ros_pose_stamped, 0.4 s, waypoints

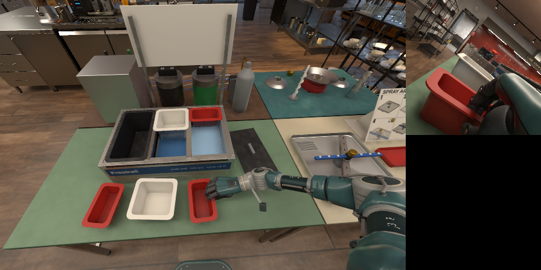R 373 -50 56, -5 57 -82, -8 81 57, 14, tips 15 32 124, 21 61 125, 4 62 125, -12 60 122, -27 61 109. Base. Head -2 49. Camera 131 -7 742, 66 -2 -75, -3 -100 0
pose: {position: {x: 0.3732, y: -0.0497, z: 0.0565}, orientation: {x: 0.049, y: -0.952, z: -0.300, w: 0.013}}
gripper: {position: 0.0138}
thumb: {thumb_x: 0.0151, thumb_y: 0.0325, thumb_z: 0.1242}
index: {index_x: 0.0209, index_y: 0.0608, index_z: 0.1255}
middle: {middle_x: 0.0041, middle_y: 0.0618, middle_z: 0.1253}
ring: {ring_x: -0.0123, ring_y: 0.0596, ring_z: 0.1219}
little: {little_x: -0.0274, little_y: 0.0613, little_z: 0.1093}
base: {forward: 0.0000, left: 0.0000, turn_left: 0.000}
head: {pan: -0.029, tilt: 0.850}

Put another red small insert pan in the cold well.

pose: {position: {x: 0.3732, y: -0.0498, z: 0.0564}, orientation: {x: 0.048, y: -0.953, z: -0.299, w: 0.013}}
gripper: {position: 0.0006}
thumb: {thumb_x: 0.0151, thumb_y: 0.0384, thumb_z: 0.1242}
index: {index_x: 0.0210, index_y: 0.0512, index_z: 0.1256}
middle: {middle_x: 0.0042, middle_y: 0.0537, middle_z: 0.1254}
ring: {ring_x: -0.0124, ring_y: 0.0505, ring_z: 0.1211}
little: {little_x: -0.0274, little_y: 0.0531, little_z: 0.1094}
base: {forward: 0.0005, left: 0.0002, turn_left: 0.000}
